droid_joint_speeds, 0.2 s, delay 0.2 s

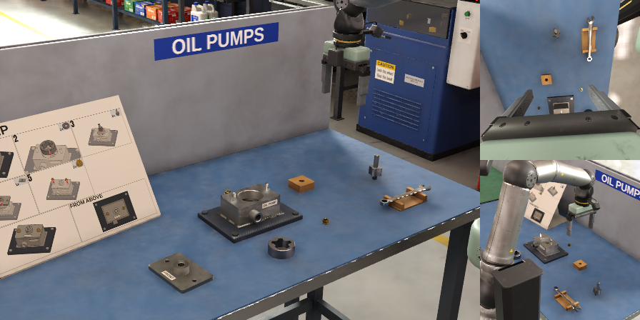R joints 74 15 -2 97 1 68 -77, 154 -467 264, 0 0 -100, 0 100 0, 110. Torso joints 529. Base. Camera 1233 610 734, -54 -75 -39, -81 58 1

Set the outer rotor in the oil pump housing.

[0.01, 0.00, 0.00, 0.00, 0.00, 0.00, -0.01, 0.00, 0.000, 0.242, 0.000, 0.01]
